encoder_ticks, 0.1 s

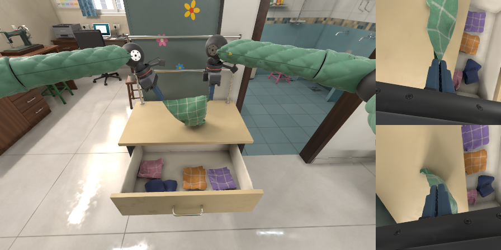R joints 96 37 -90 99 -85 92 -29, 798 -107 1012, 0 1 -100, -100 -3 0, 2. L joints 97 47 -93 104 108 -68 -33, 784 126 1009, 4 -43 -90, -100 -4 -2, 2. Torso joints 596. Base. Head 0 39. Camera 150 1 1365, 77 0 -64, 0 -100 0
3145,2465,1028,3177,1083,3100,1720,2,3156,2584,987,3234,3272,1272,1673,2,596,0,0,2048,2049,2492

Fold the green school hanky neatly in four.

3164,2480,1042,3196,1105,3124,1727,1,3173,2580,1006,3243,3290,1246,1693,4,596,0,0,2048,2049,2491
